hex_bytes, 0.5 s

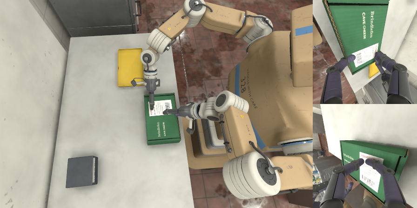R -18 764 298, 2 76 -64, -10 64 76, 2, tips 0 -10 144, 0 9 145. L 73 734 253, -55 81 22, -84 -54 -8, 48, tips 0 33 146, 0 -31 147. Base. Camera 867, 1 93 38, 100 -1 0

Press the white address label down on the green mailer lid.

5FF7EB856800800800ED18007CC81E800825813CCD9C05CDA4661C6F785D800800800800800800800800800
